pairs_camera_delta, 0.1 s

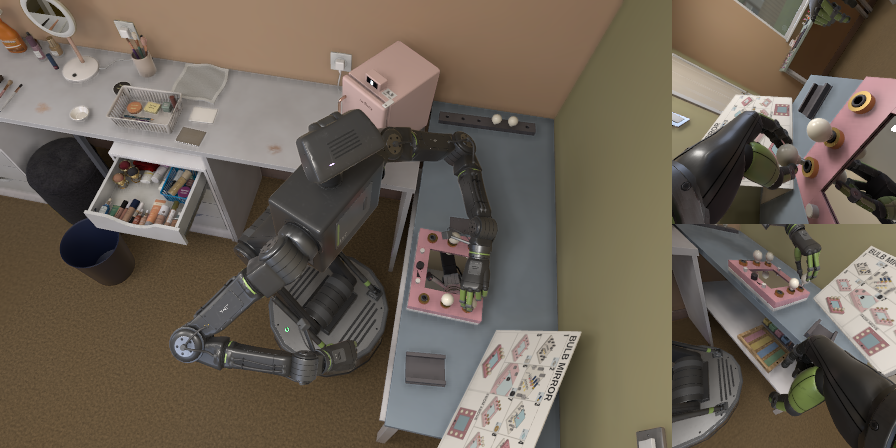R 14 362 1375, -3 24 97, 97 -21 8, 26, tips 15 18 124, 15 75 126, 6 43 74, -10 40 66, -21 39 59. L 398 229 1410, 17 82 55, 43 -56 70, 29, tips 15 -24 124, 24 -67 125, 6 -69 125, -10 -43 56, -22 -42 51. Base. Camera 1441, 0 -49 -87

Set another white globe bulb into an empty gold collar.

R: position x=+0 y=+0 z=+0 rotation rx=-0.1 ry=+0.0 rz=+0.0 grip=-1 thumb thumb_x=+0 thumb_y=+0 thumb_z=+0 index index_x=+0 index_y=+0 index_z=+0 middle middle_x=+0 middle_y=+0 middle_z=+0 ring ring_x=+0 ring_y=+0 ring_z=+0 little little_x=-1 little_y=+0 little_z=+0 | L: position x=+2 y=-3 z=+2 rotation rx=-2.0 ry=-0.7 rz=+0.4 grip=-15 thumb thumb_x=+0 thumb_y=-7 thumb_z=-1 index index_x=+0 index_y=+2 index_z=+0 middle middle_x=+0 middle_y=+5 middle_z=-1 ring ring_x=+0 ring_y=+0 ring_z=+0 little little_x=+0 little_y=+0 little_z=+0 | base forward=+0 left=+0 turn_left=+0.0
